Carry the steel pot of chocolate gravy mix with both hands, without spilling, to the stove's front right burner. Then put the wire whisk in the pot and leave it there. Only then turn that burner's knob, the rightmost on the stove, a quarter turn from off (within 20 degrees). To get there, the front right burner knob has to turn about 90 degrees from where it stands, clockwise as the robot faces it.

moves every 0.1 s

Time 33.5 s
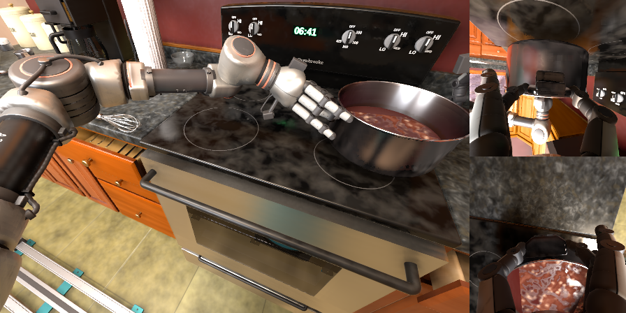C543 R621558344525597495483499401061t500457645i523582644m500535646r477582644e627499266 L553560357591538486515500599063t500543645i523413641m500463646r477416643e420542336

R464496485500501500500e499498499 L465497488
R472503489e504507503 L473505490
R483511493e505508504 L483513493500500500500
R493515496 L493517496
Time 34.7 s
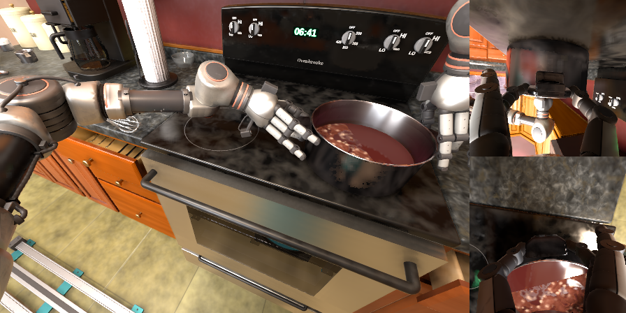C543 R610569340525597494482499402061t500457645i523582644m500535646r477582644e629502268 L541570353592537484517500599063t500543645i523413641m500463646r477416643e408550335

hold
R499498499
R499503499t500525495m500464488 L500503500t500475495i500499499m500536489r500501500
Rt500509499m500487498 Lt500492499i500499500m500513498
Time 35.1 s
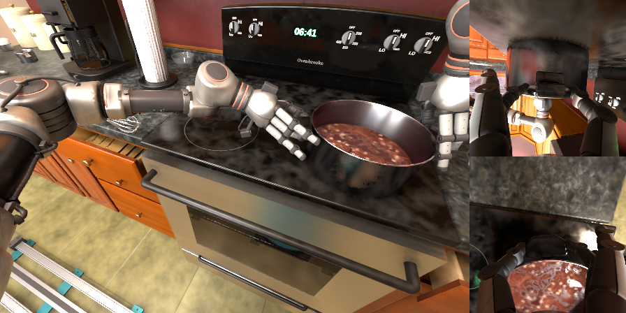C543 R610569340525597495482499402061t500457645i523582644m500535646r477582644e629502268 L541570353592537485517500599063t500543645i523413642m500463646r477417643e409550335

R500502500t500499500m500500501 Lt500501500m500500501r500499500
Rt500499500m500501500 Lt500501500i500499499m500499500r500499500
Rt500498500m500501500 Lt500502500m500499500
Rt500498500m500501500 Lt500502500i500501501m500499500
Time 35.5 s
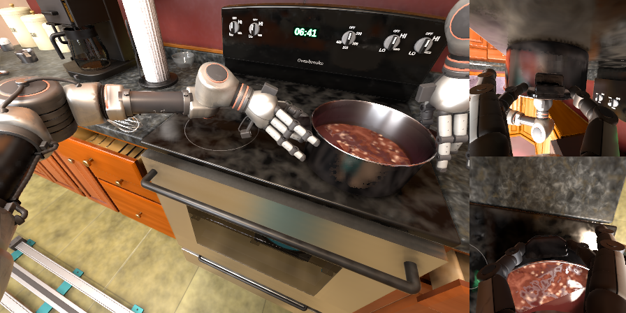C543 R610570340525597495482499402066t500455645i523582644m500538647r477582644e630502268 L542571353592537485516500599068t500545645i523414641m500460647r477416643e409550335

Rt500495500i500504498m500506500r500504498 Lt500506500i500499499m500494500r500497498
Rt500490500i500511493m500515499r500511493 Lt500509500i500491494m500488500r500491494
Rt500492500i500512493m500513499r500512493 Lt500507500i500493495r500487491
Rt500496500i500511493m500508500r500511493 Lt500503500i500487490m500494500r500486490
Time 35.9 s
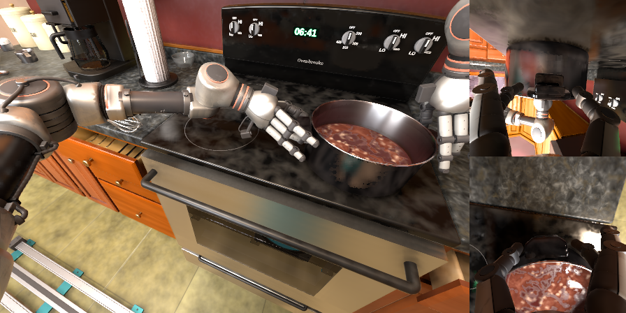C543 R610570340525597495482499402084t500447645i523590639m500549646r477590639e630502268 L542571353592537485516500599084t500552645i523409638m500450647r477409638e409550335

Rt500500501i500510492m500502500r500510492 Lm500499500r500490492
Rt500501500i500507494r500507494 Li500493494r500494494
R500499500i500504497r500504497 Li500495496r500496497
R499494500i500504496r500504496 L496497500
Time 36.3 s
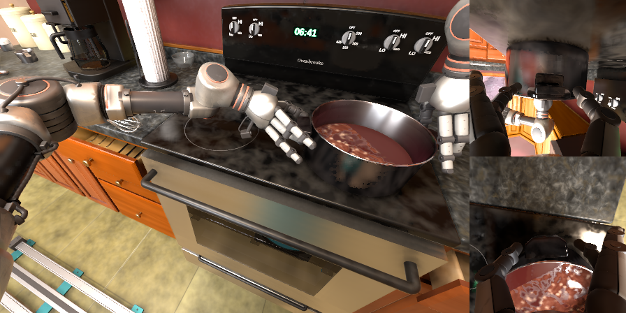C543 R610570340525597495482499402086t500448645i523597634m500551646r477597634e630502268 L542571353592537485516500599086t500552645i523399631m500449647r477399630e409550335

R498487500 L490494501
R495479500i500504496r500504496 L481489503
R492472499i500504497r500504497 L473485505
R488469491 L466485507
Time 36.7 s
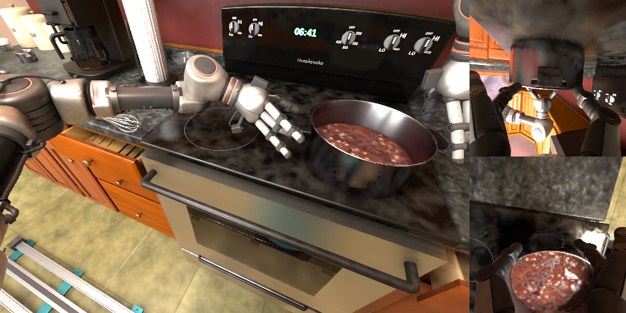C543 R608561340525597495482499402086t500447645i523602630m500551646r477602630e627499267 L534567354592537485516500599086t500552645i523398629m500449647r477397629e402548333

R485471482e498489487 L461488509
R485478475e501491484 L457490511
R487486474e503493483 L456491513
R491492480e503496487 L455492514
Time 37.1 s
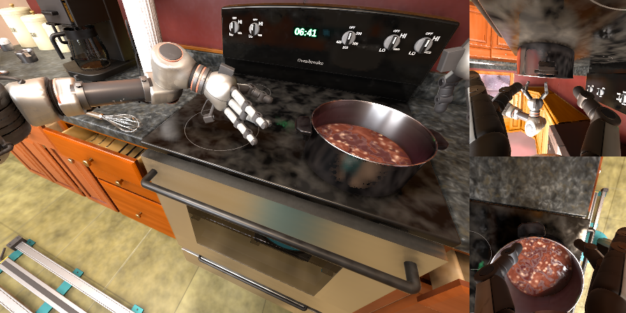C543 R602552332526597495482500402086t500447645i523603629m500551646r477603629e627495261 L518562358592537485516500599086t500552645i523398629m500449647r477398629e390548326

R494495487e502498493 L456493514
L460495512
L466495511
L476497508e490496492
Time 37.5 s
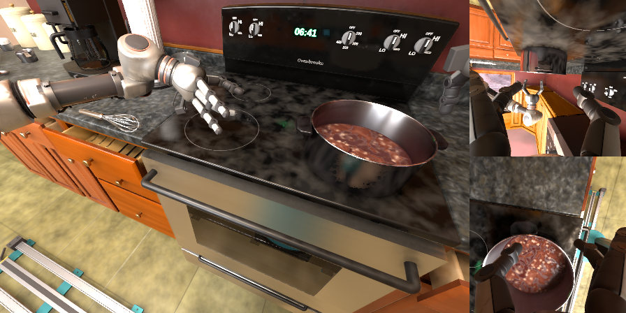C543 R600550327525597495482500402086t500447645i523603629m500551646r477603629e628494259 L498559364592537485516500599086t500552645i523398629m500449647r477398629e380548320

L486498504e494497495
L494499502e498498498
Le500500500
hold
